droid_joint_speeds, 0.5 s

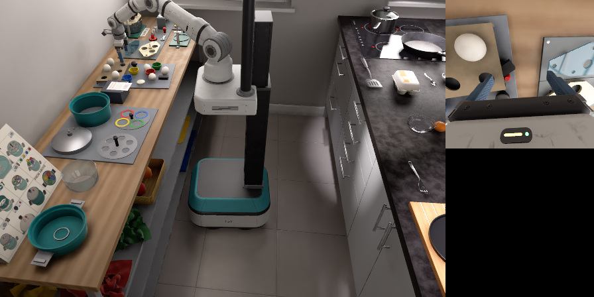R joints 32 63 62 -8 53 -26, 651 -399 61, -1 -12 -99, -2 -99 12, 110. Torso joints 598. Base. Camera -15 1662 1106, 2 -75 -66, -100 -3 -1

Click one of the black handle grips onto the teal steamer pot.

[0.05, 0.17, -0.35, 0.02, 0.17, -0.08, 0.00, 0.000, 0.000, 0.000, 0.000]
